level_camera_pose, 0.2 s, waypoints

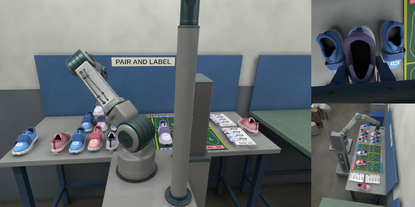R -342 444 1177, -1 100 0, 100 1 0, 50. Base. Camera 585, 0 34 94, 100 -1 0
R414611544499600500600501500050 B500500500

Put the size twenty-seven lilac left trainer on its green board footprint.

R443611535499600500600501499038
